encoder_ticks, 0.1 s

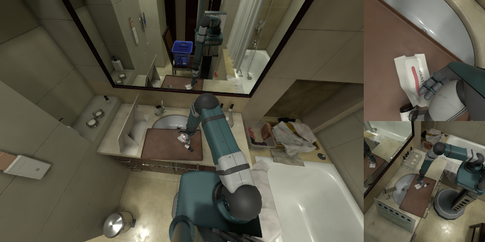R joints -23 69 98 9 25, 457 201 812, -54 4 -84, 84 -1 -54, 32, tips 15 23 124, 21 71 125, 4 71 125. Torso joints 813. Base. Head 8 55. Camera 12 183 1755, 57 8 -82, 14 -99 0
1783,2832,3158,2149,2333,32,15,23,124,21,71,125,4,71,125,813,0,0,2048,2139,2673

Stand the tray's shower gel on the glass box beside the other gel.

1783,2833,3157,2150,2332,32,16,23,124,21,71,125,4,71,125,813,0,0,2048,2139,2672
